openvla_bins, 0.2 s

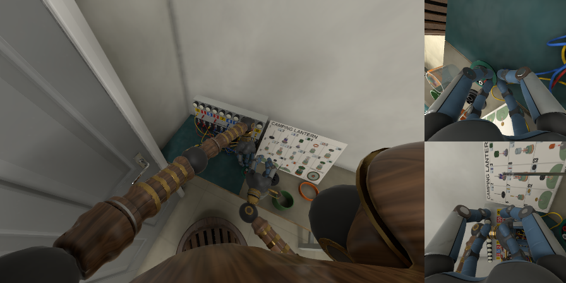R 282 106 771, 43 -73 52, -63 16 76, 35, tips 0 -28 179, 28 0 179, 0 27 179, -28 0 179. L 218 143 961, 6 87 50, -78 -28 57, 20, tips 0 20 179, 20 0 179, 0 -20 179, -20 0 179. Base. Head -10 54. Camera 905, 0 -58 -81

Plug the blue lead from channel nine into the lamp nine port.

128 128 128 128 128 128 46 128 128 128 128 128 128 128 128 128 128 128 128 119 129 135 127 128 128 26 128 128 128 128 128 128 128 128 128 128 128 128 128 128 128 128 128
